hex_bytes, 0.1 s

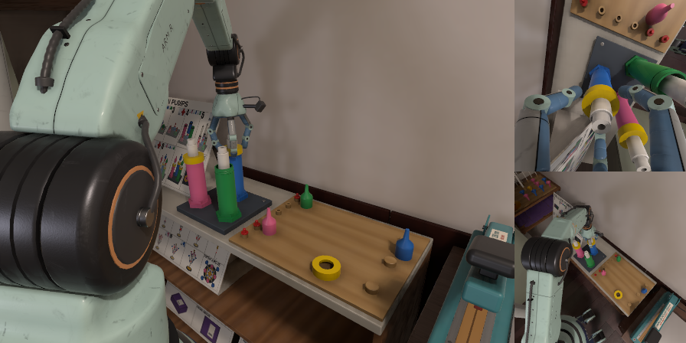R -83 277 821, 1 100 -1, -78 0 -62, 62, tips 0 -39 147, 34 19 147, -34 19 147. Base. Camera 448, -2 40 92, 100 5 0

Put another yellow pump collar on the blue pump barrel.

7FA8018018028016D8A308008268007E17ED8008197F47FF800800800
